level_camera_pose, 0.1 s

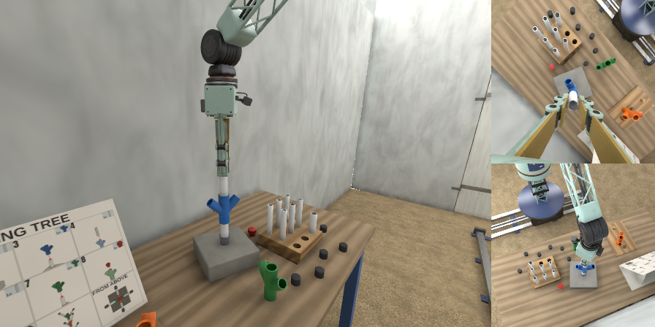R -69 201 681, 0 100 0, -4 0 -100, 25. Camera 534, 0 27 96, 100 -1 0
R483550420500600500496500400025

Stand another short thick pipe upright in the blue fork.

R483554420499600500496500400000
